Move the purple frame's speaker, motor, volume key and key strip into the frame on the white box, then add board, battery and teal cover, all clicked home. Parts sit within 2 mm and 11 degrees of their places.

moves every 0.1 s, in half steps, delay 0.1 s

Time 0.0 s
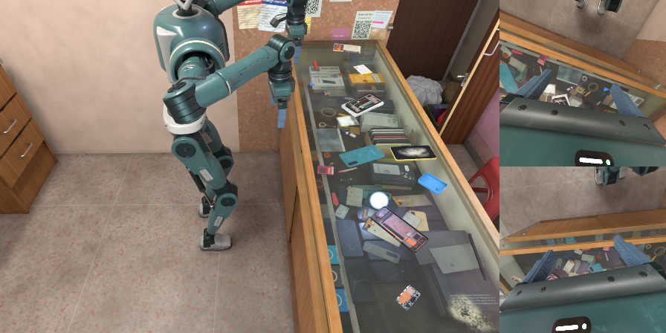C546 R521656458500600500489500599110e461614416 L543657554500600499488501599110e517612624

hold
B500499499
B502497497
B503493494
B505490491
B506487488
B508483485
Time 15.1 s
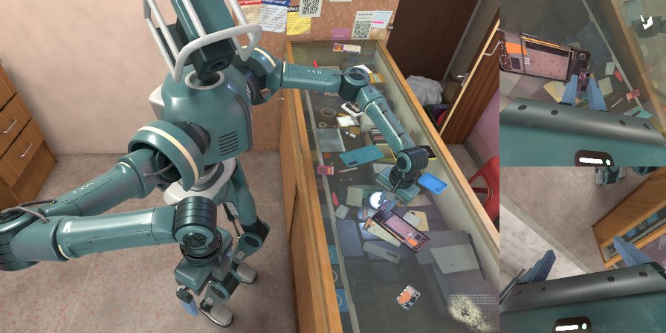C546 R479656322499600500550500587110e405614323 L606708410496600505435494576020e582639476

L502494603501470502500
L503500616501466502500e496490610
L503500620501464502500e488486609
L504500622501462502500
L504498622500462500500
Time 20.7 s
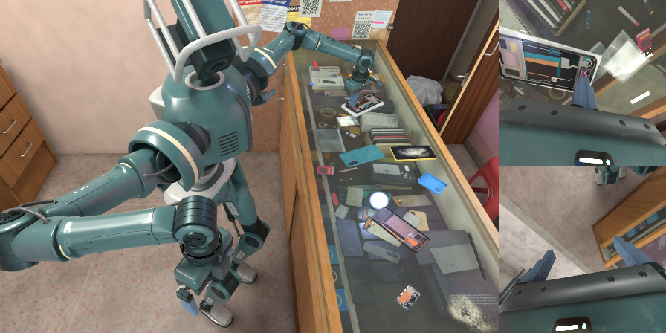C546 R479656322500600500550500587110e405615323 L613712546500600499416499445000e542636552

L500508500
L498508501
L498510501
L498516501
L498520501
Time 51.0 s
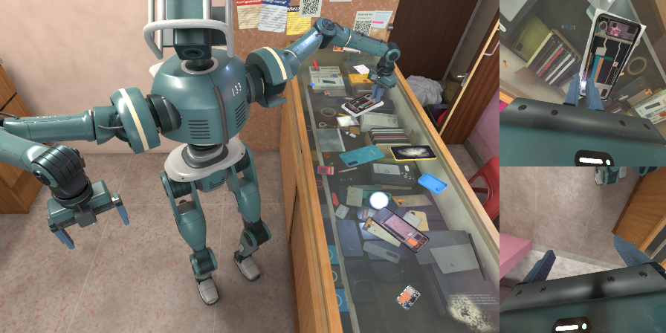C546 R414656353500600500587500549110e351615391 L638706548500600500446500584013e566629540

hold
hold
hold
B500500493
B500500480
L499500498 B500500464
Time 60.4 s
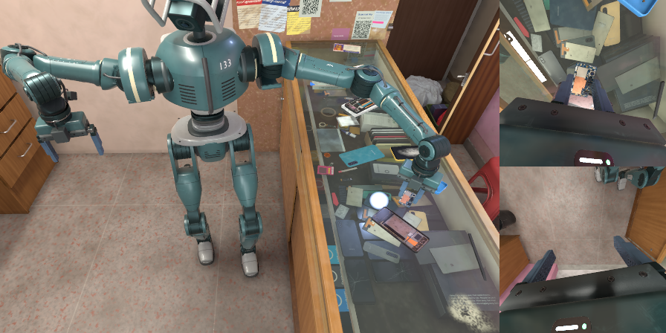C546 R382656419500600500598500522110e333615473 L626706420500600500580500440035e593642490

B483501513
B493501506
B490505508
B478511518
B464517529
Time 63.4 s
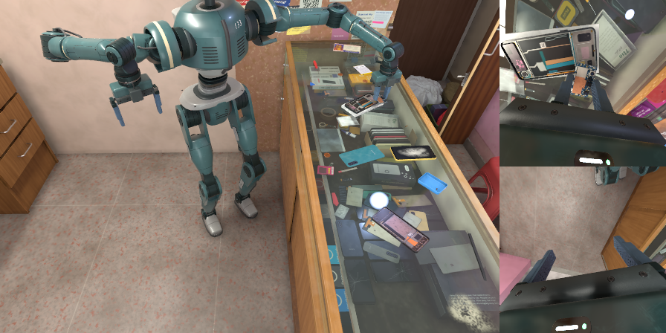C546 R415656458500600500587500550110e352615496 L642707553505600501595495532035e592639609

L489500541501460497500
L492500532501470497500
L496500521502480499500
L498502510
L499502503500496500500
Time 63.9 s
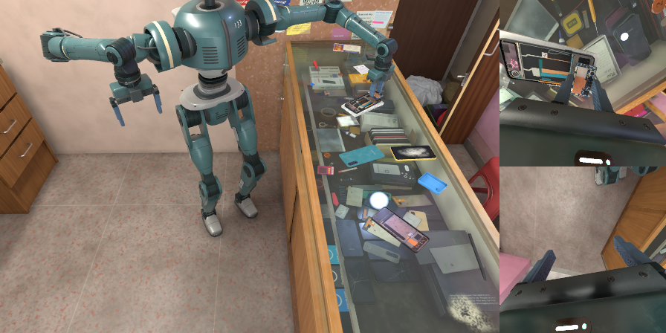C546 R415656458500600500587500550110e352615496 L641707560506600504584493554035e590638615

hold
hold
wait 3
L496510502
L492522501500498500500
L492528501
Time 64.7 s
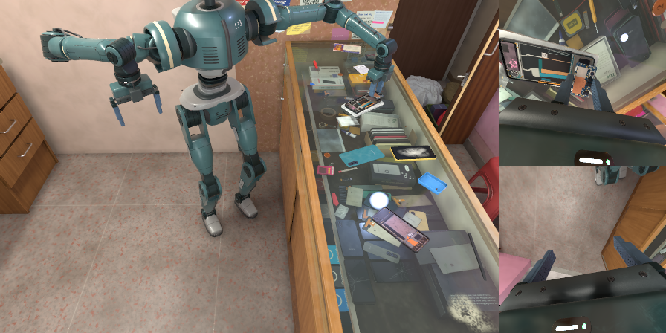C546 R415656458500600500587500550110e352615496 L640709561506600504584493554035e590638615

L494524500
L498514501
L500508500500500500510
L500502500500500500506
hold
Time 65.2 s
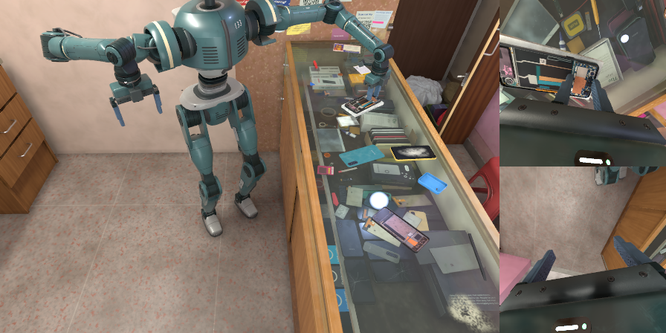C546 R415656458500600500587500550110e352615496 L639713561506600504583493555043e590639615

hold
hold
hold
L500496500
L500494500499500503500
L500492500496500506500
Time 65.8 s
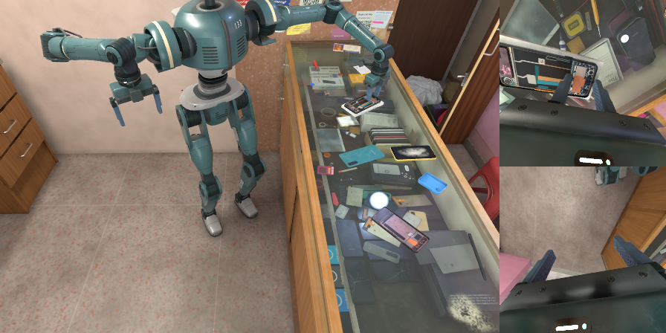C546 R415656458500600500587500550110e352615496 L639713561505600503583494555041e590638615

L500494500495500509460
L499496498496498506500
L497498497497500503500
L494500496499500503500
L494502496
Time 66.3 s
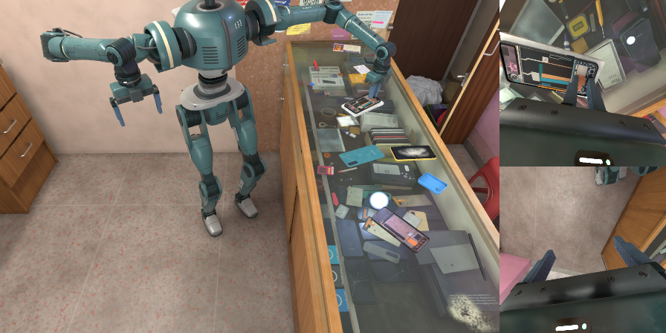C546 R415656458500600500587500550110e352615496 L638712560500600500583500555008e590638615

L497504497
L499504498
L500504500
L500504500
L500506500
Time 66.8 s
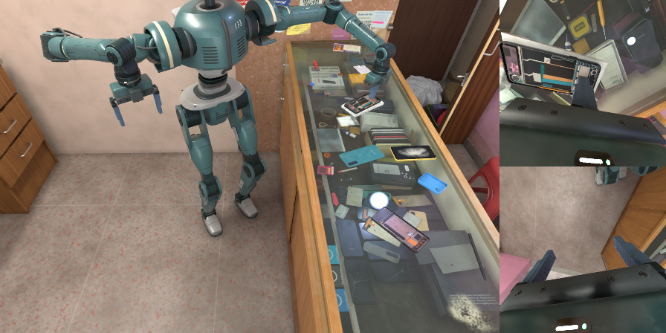C546 R415656458500600500587500550110e352615496 L638713560500600500583500556000e590639615

L500506500
L500510500
L500514500
L498520501
L498526501
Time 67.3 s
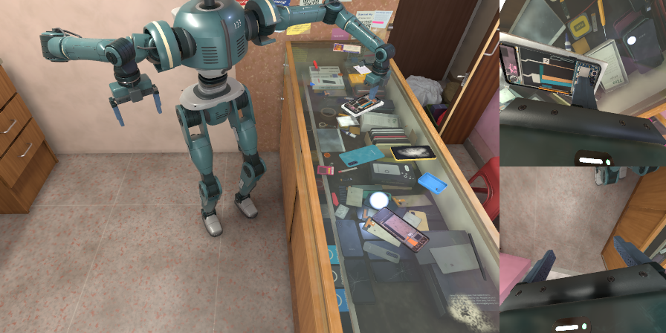C546 R414656458500600500587500550110e352615496 L638714560501600500583500556000e590639615

hold
hold
hold
L498512501
L498500501
L500494500
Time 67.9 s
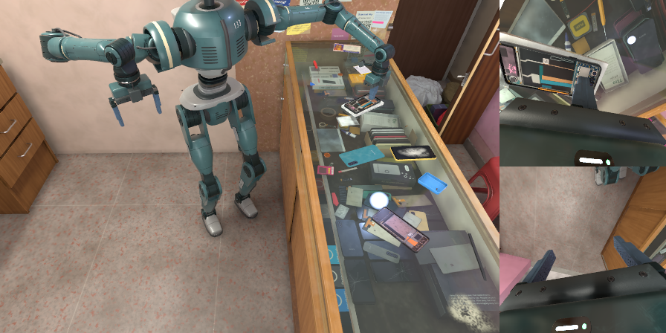C546 R414657458500600500587500550110e352615496 L638714560500600500583500556000e590639615

L500488500
L498478501500502500500
L500474506500506500540
L504474529500518500540
L505478554500536500540
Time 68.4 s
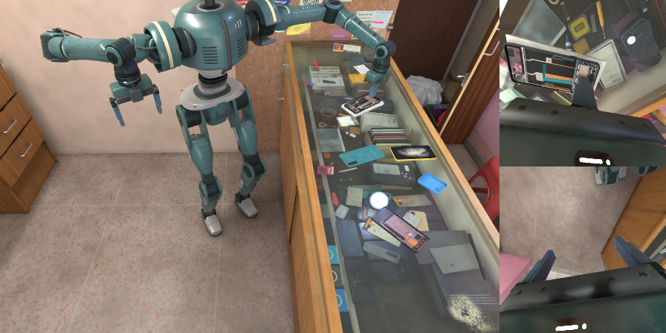C546 R415656458500600500587500550110e352615496 L638709561500600500585500552005e589637617

L506486580498556501540
L510494600499568503540
L511498613501576502540e468486557
L511500619501582502540e466486553
L511500619501584502540e466486547
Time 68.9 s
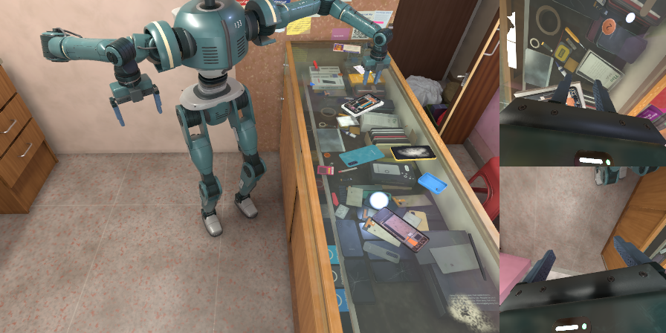C546 R415656458500600500587500550110e352615496 L640707586500600500600500497050e581633632

L512498621500584500540e466486543
L509500620501584502537e468494537
L510498615501582502500
L509498605499574503500
L508500592500566500500
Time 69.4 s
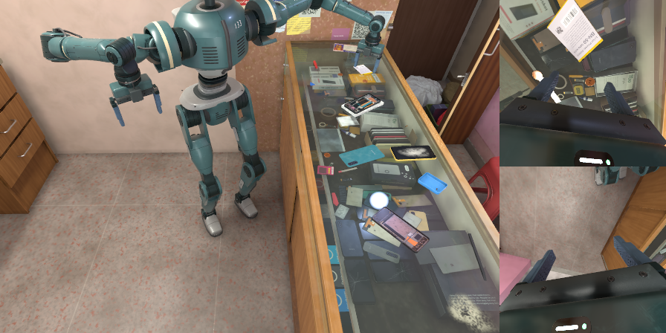C546 R415656458500600500587500550110e352615496 L643706618500600500571500429095e573631640

L508500575500556500500
L506498560500544500500
L504498546500532500500
L502500532500522500500
L502500514
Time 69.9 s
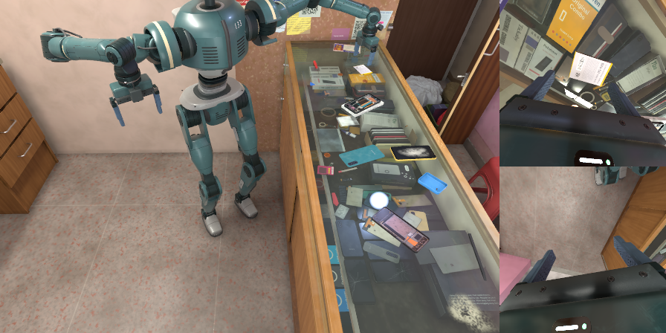C546 R415656458500600500587500550110e352615496 L644706635500600500536500407100e572631642

hold
hold
hold
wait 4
L502508495500502500500
L505516491
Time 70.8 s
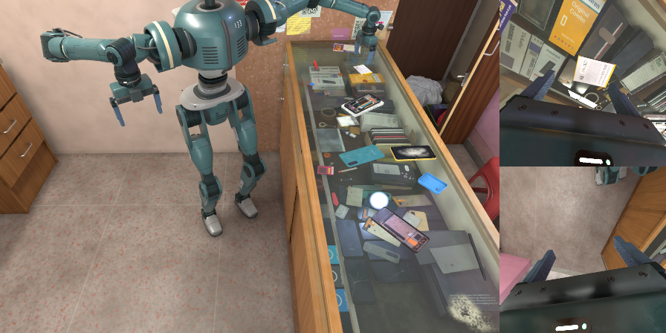C546 R415656458500600500587500550110e352615496 L644706636500600500533500406100e572632642

L510524483
L510532478
L510536478500502500500
L509534485
L505528491
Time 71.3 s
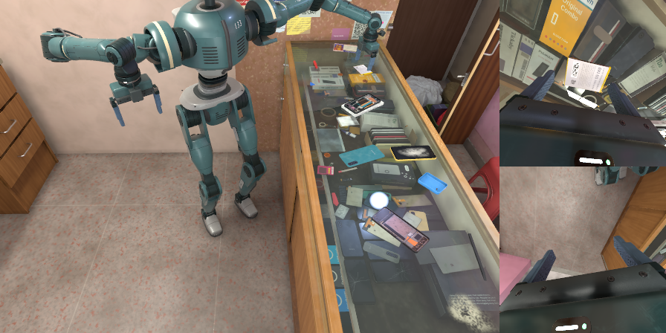C546 R415656458500600500587500550110e352615496 L647714631500600500532500405100e577634637

L501520497
L500510500
L499504498
L499502498
L500502500
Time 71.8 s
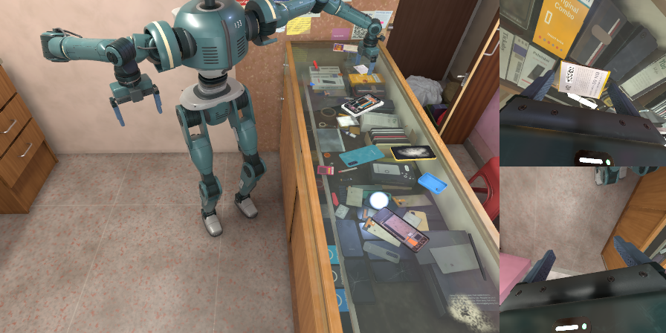C546 R415656458500600500587500550110e352615496 L647718630500600500532500405100e578634636

hold
hold
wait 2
L500500500500500500480
hold
hold
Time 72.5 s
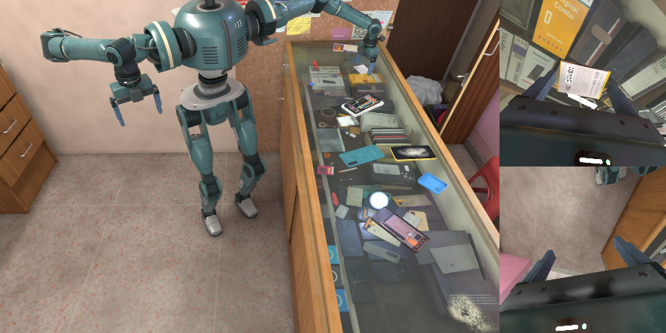C546 R415656458500600500587500550110e352615496 L647718630500600500532500405088e578634636

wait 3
L500500500500500500495
hold
L500498500
L500490500
L500478500
L500464500
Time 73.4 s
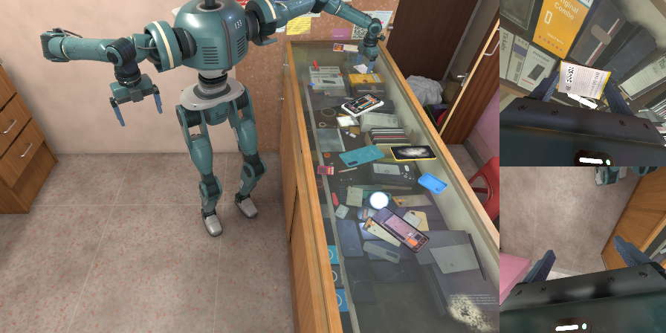C546 R415656458500600500587500550110e352615496 L647716630500600500532500405084e577634636

L501454502
L500456500
L500466500
L500482500
hold
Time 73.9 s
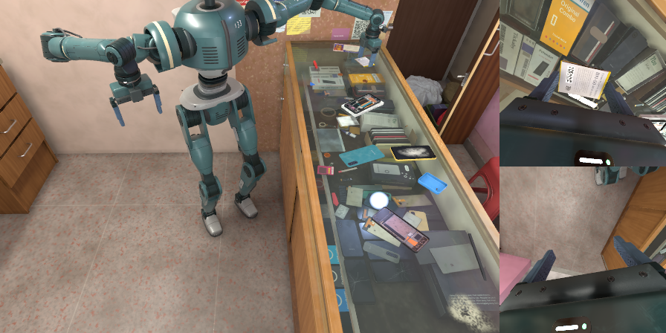C546 R415656458500600500587500550110e352615496 L647706630500600500532500405084e575632639

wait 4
L499500498
hold
L500500500
hold
hold
L498500490500490500500
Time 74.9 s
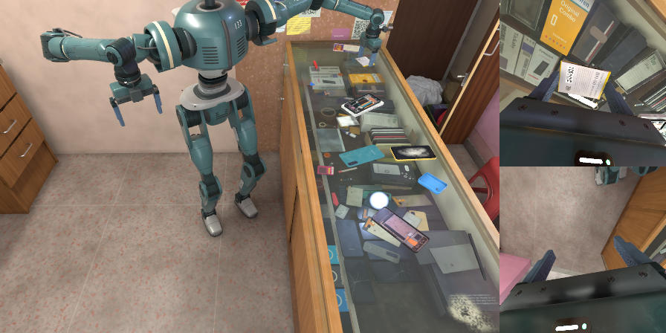C546 R415656458500600500587500550110e352615496 L647706630500600500532500405084e575632639

L497500477500478500500
L493500464500464500500
L490500450500450500500
L487498434500432500500
L486500421502420499500e506504493
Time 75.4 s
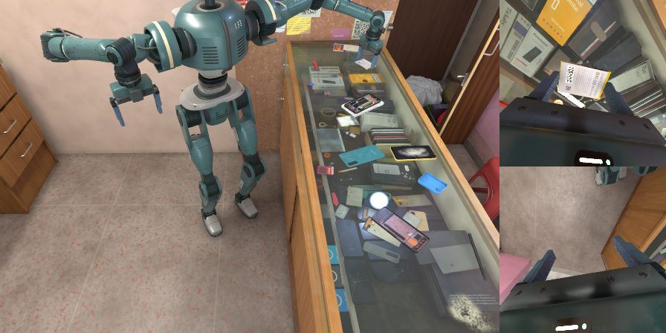C546 R415656458500600500587500550110e352615496 L645706621500600500560500420084e575631638

L483500414502412499500
L482500412499408498500
L483500414499406498500
L484500411500408500500
L485498419500416500500
